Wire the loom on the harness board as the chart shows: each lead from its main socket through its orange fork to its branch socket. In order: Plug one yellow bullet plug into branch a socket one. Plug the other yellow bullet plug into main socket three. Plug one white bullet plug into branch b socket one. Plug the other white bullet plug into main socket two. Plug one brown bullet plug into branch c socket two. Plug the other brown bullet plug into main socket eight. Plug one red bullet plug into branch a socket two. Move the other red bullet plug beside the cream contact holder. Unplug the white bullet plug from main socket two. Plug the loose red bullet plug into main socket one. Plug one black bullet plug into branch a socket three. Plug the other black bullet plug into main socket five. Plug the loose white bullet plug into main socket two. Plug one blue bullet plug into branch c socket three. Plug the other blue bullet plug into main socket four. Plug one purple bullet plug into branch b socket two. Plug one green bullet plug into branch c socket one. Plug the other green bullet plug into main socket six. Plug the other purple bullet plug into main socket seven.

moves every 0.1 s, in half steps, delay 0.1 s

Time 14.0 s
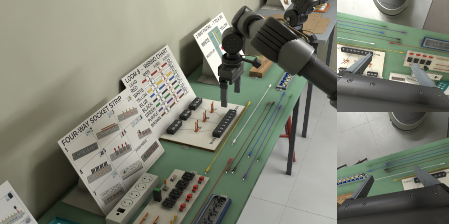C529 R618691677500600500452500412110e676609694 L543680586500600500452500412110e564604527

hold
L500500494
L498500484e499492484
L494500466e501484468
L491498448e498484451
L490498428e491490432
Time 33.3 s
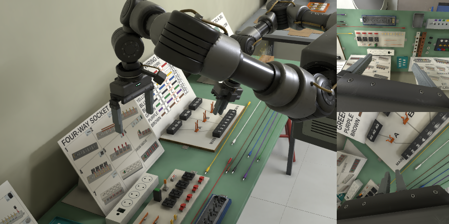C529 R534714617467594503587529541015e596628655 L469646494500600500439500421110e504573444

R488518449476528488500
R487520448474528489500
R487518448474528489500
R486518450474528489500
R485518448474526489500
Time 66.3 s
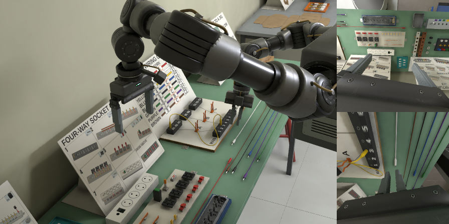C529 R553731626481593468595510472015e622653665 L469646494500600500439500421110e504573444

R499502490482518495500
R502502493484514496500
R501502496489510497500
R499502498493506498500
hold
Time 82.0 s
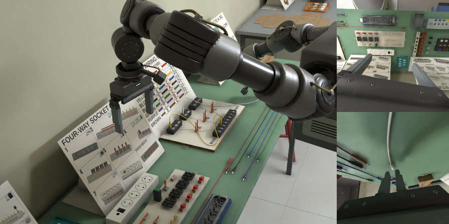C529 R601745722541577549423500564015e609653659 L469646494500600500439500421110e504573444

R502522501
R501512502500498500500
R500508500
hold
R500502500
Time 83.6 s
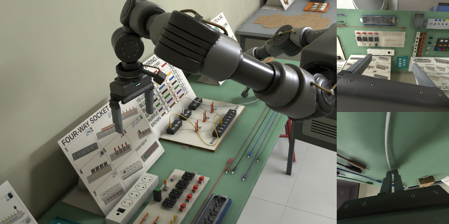C529 R601745722540577549423499564008e610652659 L469646494500600500439500421110e504573444

R484464473495506512500
R477456463492508517500
R472452454491510519500
R467448443490512522500
R463446436489514526500
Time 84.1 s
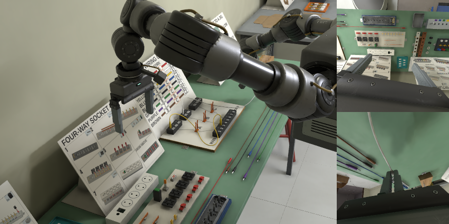C529 R595734711531585542428492569008e618638667 L469646494500600500439500421110e504573444

R459438431487516529500
R457434429485516529500e537438519
R457430431485516529500e529428515
R461424430487516529500e530428510 Le501498498
R462418432487514527500e531436508
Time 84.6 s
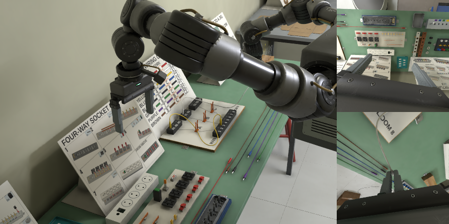C529 R584717694513595530442483579008e627622672 L469646494500600500439500421110e504572444

R463414436487514527500e530434504
R465410437487514527500e532434501
R465408435487514527500e533434499
R465410435487514527500e530438496
R462414434487514527500
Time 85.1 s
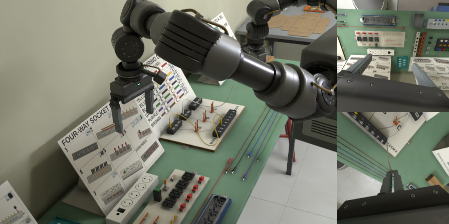C529 R575694677492598520456479588008e636605672 L469646494500600500439500421110e504573444

R459420431487514529500
R461426428485516529500
R461432428485516529500
R458436425486516531500
R457444423486516531500e510484497
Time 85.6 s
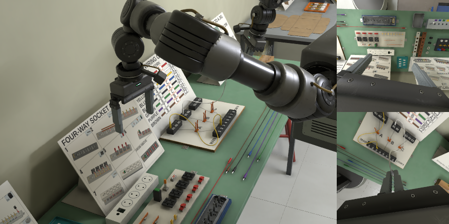C529 R565675659469594511474480595008e641598672 L469646494500600500439500421110e504573444

R455450417487516533500e501486496
R452462414487516533500e486492496
R452470412486514531500e474496495
R451478408486514531500e458498491
R451488408488514531500e442500487
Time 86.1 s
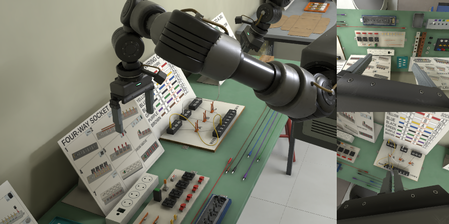C529 R553666637445583507493487599008e636596670 L469646494500600500439500421110e504572444

R450496406487514529500e426500480
R451502408489514526500e414500475
R455508415490512524500e410500468
R462508426492510521500
R470506440492508517500
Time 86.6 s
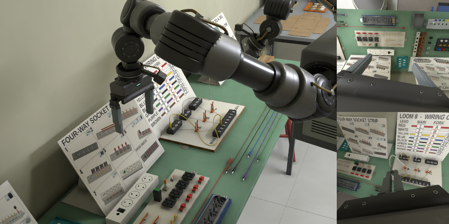C529 R541666615429570507506496600008e615596662 L469646494500600500439500421110e504572444

R476506453494506514500
R483504470496504509500
R490502480498502507500
R495500489
hold
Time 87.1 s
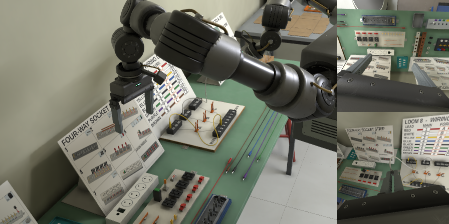C529 R536667606424564507510500600008e604596656 L469646494500600500439500421110e504573444

hold
hold
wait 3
R504506507
R510512514
R514518521
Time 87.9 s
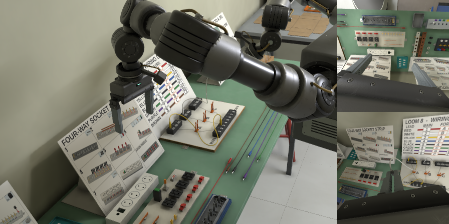C529 R537668607424564507510500600008e605598658 L469646494500600500439500421110e504573444

R517520524
R515518525
R514516519
hold
hold
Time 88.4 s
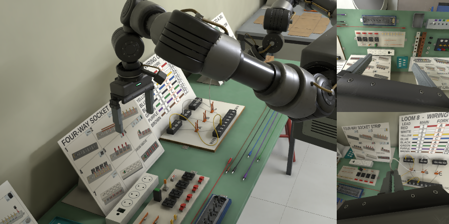C529 R541672613424564507510500600008e612605663 L469646494500600500439500421110e504573444

R500500500500502500500
R500500500
hold
hold
hold
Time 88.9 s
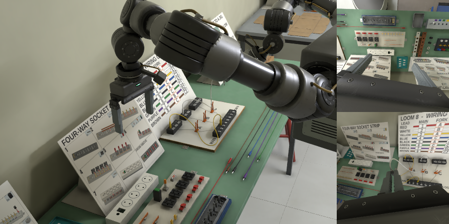C529 R541673613424564508510500599008e611604663 L469646494500600500439500421110e504573444

hold
R496504495
R492508488
R489518482
R485528477
R485540477
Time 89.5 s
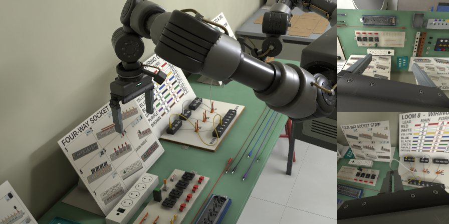C529 R538676609424564508511500599008e606607660 L469646494500600500439500421110e504573444

R486548479e467542487
R489554484e479552493
R494554487
R495548491
R496542493
